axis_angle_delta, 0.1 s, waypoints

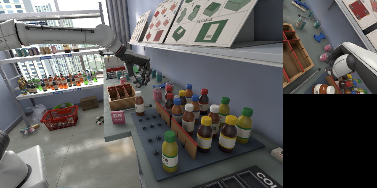R 719 -107 986, 10 -19 -98, 99 5 9, 13, tips 22 49 176, 34 84 178, 9 84 177, -14 57 94, -31 55 84. Base. Camera 291 -667 1219, 55 74 -39, 78 -63 -8

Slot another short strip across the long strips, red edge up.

position: 0.1 -1.3 0.1; rotation: -0.22 -0.12 -0.97 5.4; gripper: 1.4; thumb: 0.0 -0.1 0.0; index: 0.0 0.0 0.0; ring: 0.0 0.0 0.0; little: 0.0 0.0 0.0
base: 0.0 0.0 0.0
